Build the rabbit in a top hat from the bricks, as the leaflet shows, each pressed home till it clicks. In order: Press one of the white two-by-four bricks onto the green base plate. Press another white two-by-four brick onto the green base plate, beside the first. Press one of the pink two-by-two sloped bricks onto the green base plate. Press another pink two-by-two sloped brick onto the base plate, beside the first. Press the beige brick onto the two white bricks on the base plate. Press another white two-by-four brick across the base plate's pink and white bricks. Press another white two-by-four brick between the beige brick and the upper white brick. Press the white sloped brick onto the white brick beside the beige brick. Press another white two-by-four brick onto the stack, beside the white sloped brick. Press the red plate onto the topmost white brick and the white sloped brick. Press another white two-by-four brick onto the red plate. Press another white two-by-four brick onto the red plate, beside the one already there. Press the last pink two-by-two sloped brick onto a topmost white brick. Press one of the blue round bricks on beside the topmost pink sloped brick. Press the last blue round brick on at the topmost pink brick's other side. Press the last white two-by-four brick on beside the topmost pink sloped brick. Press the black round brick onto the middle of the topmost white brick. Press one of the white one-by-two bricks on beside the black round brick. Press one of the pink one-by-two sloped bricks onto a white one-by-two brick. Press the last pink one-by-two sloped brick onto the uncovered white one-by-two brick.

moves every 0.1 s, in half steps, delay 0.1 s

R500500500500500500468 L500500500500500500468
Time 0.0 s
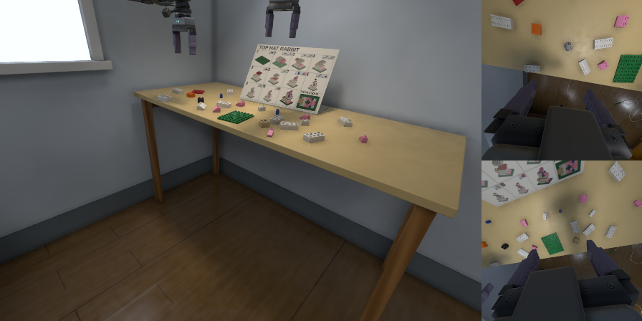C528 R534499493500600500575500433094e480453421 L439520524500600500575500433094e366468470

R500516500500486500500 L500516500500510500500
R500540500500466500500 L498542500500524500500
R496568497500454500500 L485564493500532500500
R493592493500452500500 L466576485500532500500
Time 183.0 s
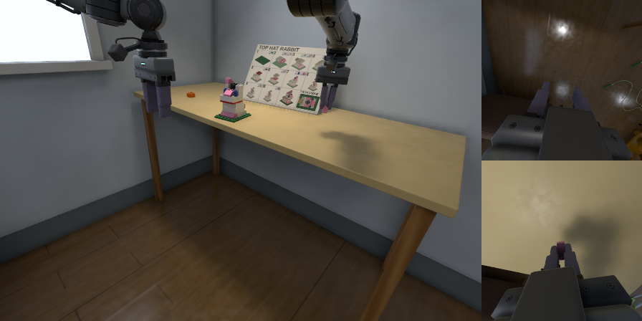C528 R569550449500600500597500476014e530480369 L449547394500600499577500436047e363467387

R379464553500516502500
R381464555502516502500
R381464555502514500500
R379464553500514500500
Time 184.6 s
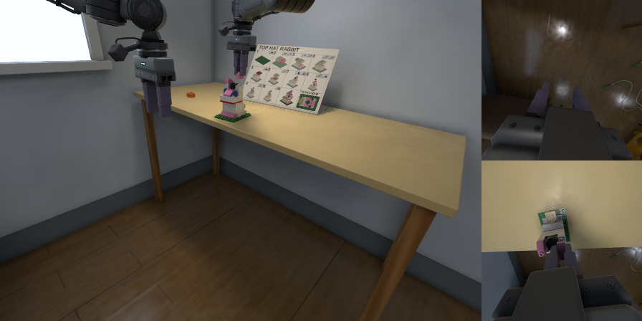C528 R499534481500600499584500445014e522476394 L449547394500600499577500436047e363467387

R500510500
hold
hold
R500504500
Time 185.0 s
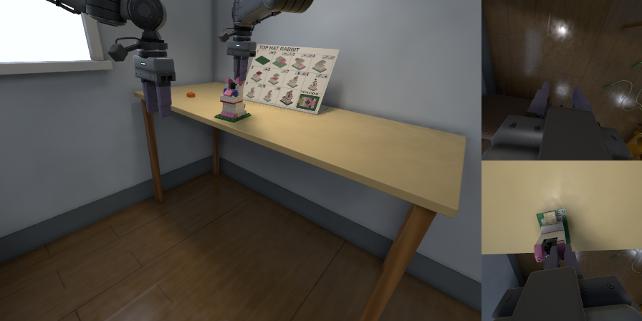C528 R499537481500600500584500445014e522476394 L449547394500600499577500436047e363467387

R502506500
R500508500
R500512500
R500516500
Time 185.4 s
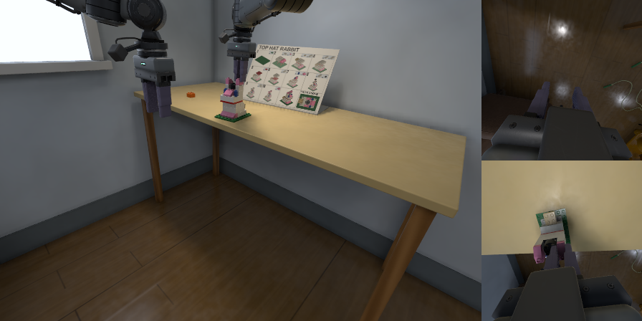C528 R499538481500600499584500445014e522476395 L449547394500600499577500436047e363467387

R500516500
R500518498 L500500500
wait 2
R500510498
R500504498502500498510
R500502498
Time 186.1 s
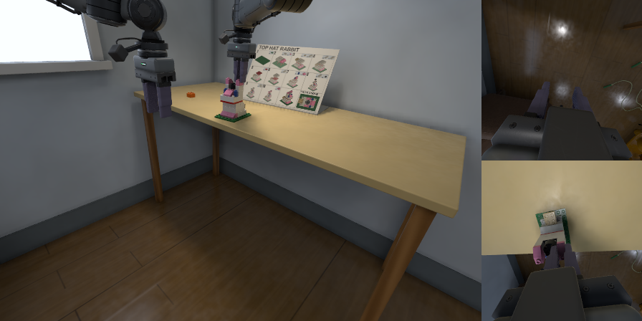C528 R499539482500600499584500445014e522476395 L449547394500600499577500436047e363467387

hold
hold
R500502500
hold
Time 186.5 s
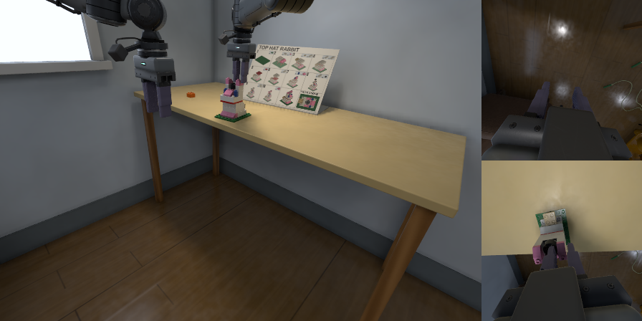C528 R499539481500600500584500445024e522476394 L449547394500600499577500436047e363467387

R500496502
R500478500
R505460497500500500540
R525462487498500500540
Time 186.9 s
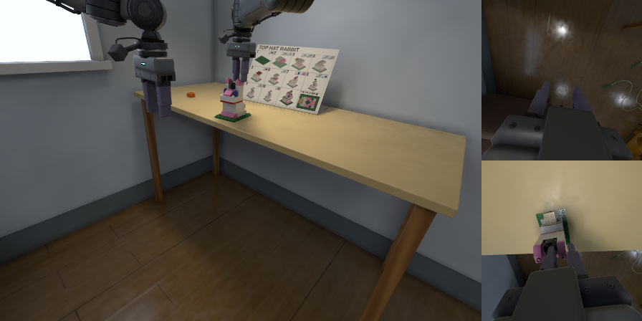C528 R499537481500600500584500445024e522476394 L449547394500600499577500436047e363467387

R551474472498500500540
R578488457500500500540
R597500446500500500540
R604510442500500500537
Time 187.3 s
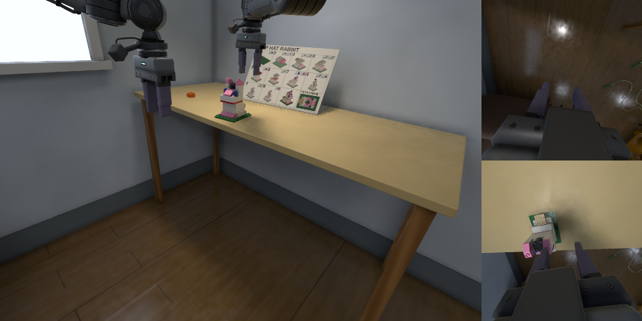C528 R509531476500600500584500445057e527478387 L449547394500600499577500436047e363467387

R604518442
R599520445
R590518451
R566514465
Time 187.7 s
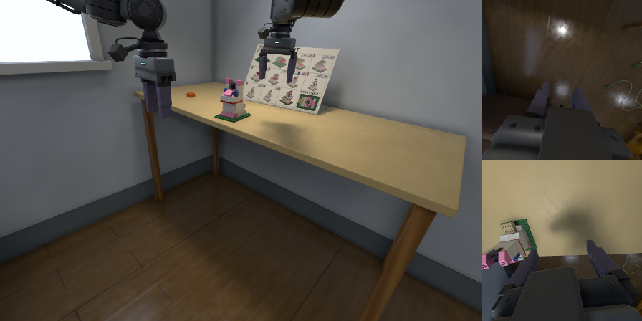C528 R532534462500600500584500445094e530480372 L449547394500600499577500436047e363467387

R542510476
R521504488
hold
hold
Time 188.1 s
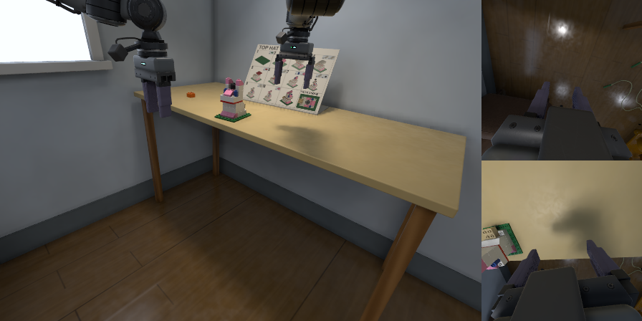C528 R543536456500600500584500445094e529480367 L449547394500600499577500436047e363467387

hold
hold
hold
hold
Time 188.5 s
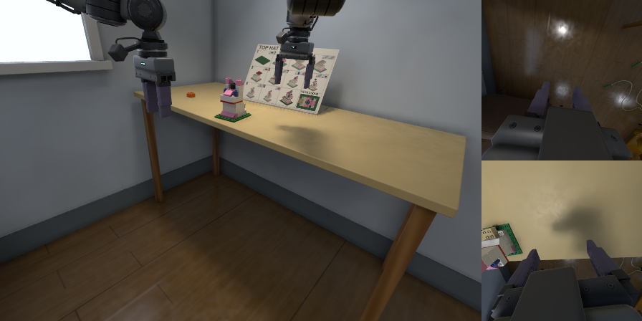C528 R543536456500600500584500445094e529480367 L449547394500600499577500436047e363467387

hold
hold
hold
hold
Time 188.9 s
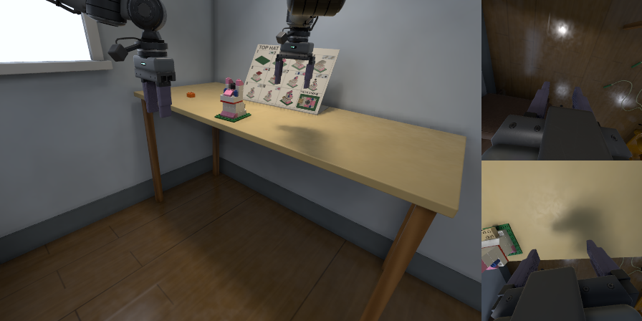C528 R543536456500600500584500445094e529480367 L449547394500600499577500436047e363467387

done
